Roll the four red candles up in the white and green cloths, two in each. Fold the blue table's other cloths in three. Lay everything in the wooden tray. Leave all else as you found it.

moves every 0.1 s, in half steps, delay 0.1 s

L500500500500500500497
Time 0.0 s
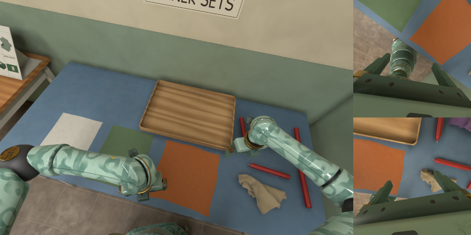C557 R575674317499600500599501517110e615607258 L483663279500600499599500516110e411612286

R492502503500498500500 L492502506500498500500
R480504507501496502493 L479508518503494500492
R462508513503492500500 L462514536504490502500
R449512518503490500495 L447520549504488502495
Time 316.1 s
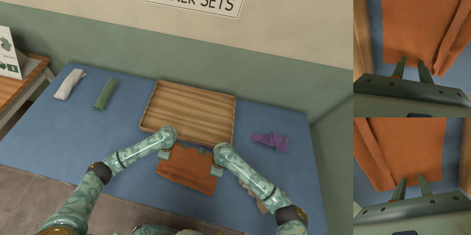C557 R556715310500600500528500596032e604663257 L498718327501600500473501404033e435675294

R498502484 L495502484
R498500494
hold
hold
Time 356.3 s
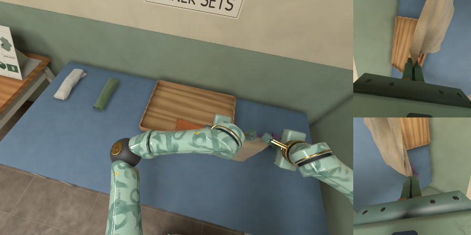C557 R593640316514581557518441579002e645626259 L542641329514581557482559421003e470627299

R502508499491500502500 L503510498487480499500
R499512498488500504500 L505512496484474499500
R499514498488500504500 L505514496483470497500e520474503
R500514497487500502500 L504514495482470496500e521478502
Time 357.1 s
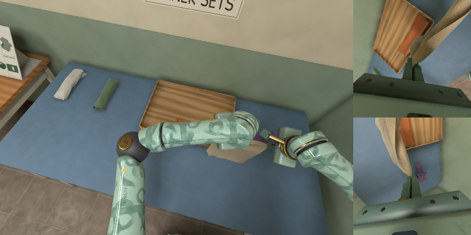C557 R593645316510590543520456588002e644625260 L544647328497591541515541410003e477618300

R500512497488500504500 L501512494482470499500
R500512497487500502500 L502512493482470496500
R500512497487500502500 L501512494485470496500
R499512498488500504500 L498512497489470495500
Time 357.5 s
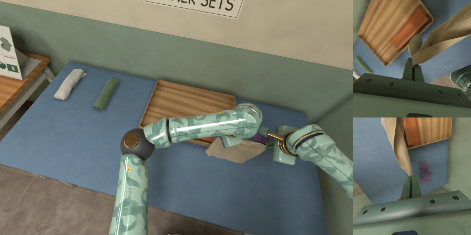C557 R593648315508594533521466592002e643625260 L544650327490596525539527412003e481612300

R499512498490500503500 L500510497492468493500
R499512498491500502500 L500510497494468492500
R499512498491500502500 L500510497495468494500e503502500
R499512498491500502500 L500512497495466494500
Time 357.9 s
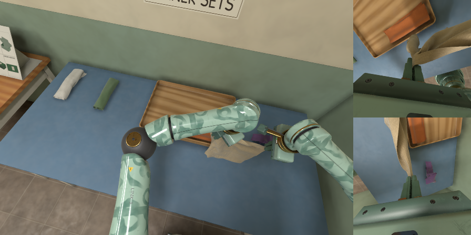C557 R593651315506597525522474594002e642625261 L544653327489598517560520422003e481611300

R500510497491500502500 L502512496495466494500
R500510497491500502500 L500510497497466492500
R499510498491500502500 L500510497497468492500
R499512498491500502500 L499510498495468494500
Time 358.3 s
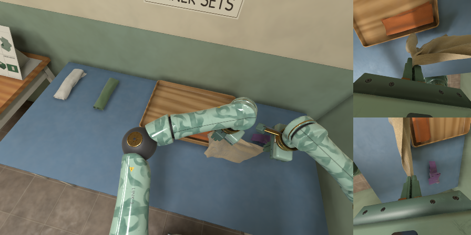C557 R593653315505598519522481596002e641625262 L545656327490599512578515440003e481611300

R502512499491500504500 L500510497495466494500
R502510499491500504500 L500510497497466492500
R499510498491500502500 L500510497497466492500
R499510498491500502500 L500510497495466494500
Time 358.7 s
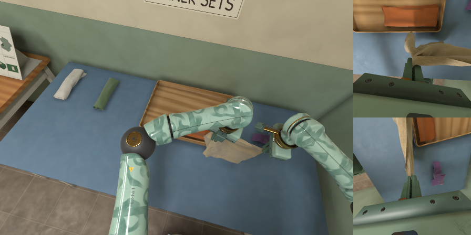C557 R593656315503599512523488597002e640626262 L545658326493600507592509461003e480611300

R499510498491500502500 L499510498495468494500
R502510499491500502500 L502508499497468492500e494512502
R502510499491500502500 L500508497497466492500e494510502
R502510499491500502500 L499510498495468494500
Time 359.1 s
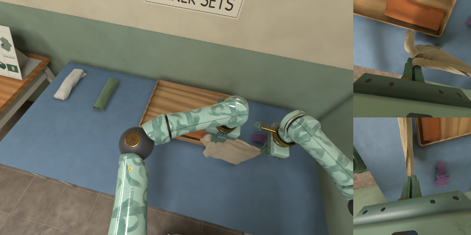C557 R593658315501600505523495597002e638626263 L545660326497600503599504485003e479612300

R502508499493500500500 L499508498495474494500
R500506497496500501500 L499504498496480495500
R500502497497500500500
R502500499
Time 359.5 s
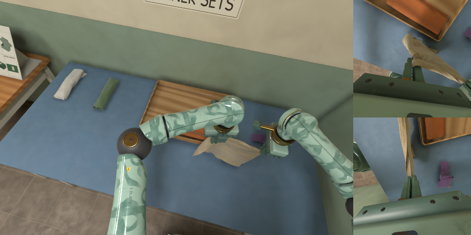C557 R593660315500600500523500597002e637626263 L545662326500600499600500502004e478612300

hold
hold
hold
hold
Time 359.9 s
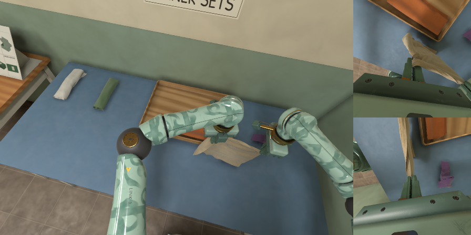C557 R593660315500600500523500597002e637626263 L545662326500600499600500503004e478612300

hold
hold
hold
hold
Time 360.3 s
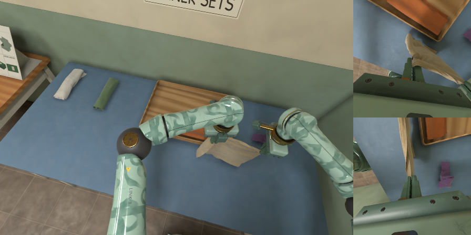C557 R593660315500600500523500597002e637626263 L545662326500600499600500503004e478612300

hold
hold
hold
hold
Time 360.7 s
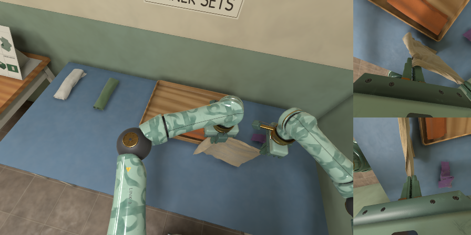C557 R593660315500600500523500597002e637626263 L545662326500600499600500503004e478612300

hold
hold
hold
hold
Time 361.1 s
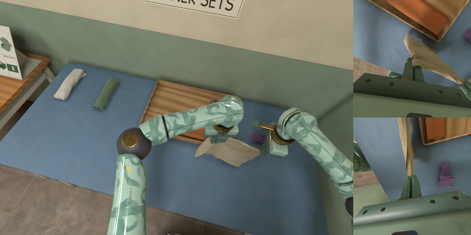C557 R593660315500600500523500597002e637626263 L545662326500600499600500503004e478612300

hold
hold
hold
hold
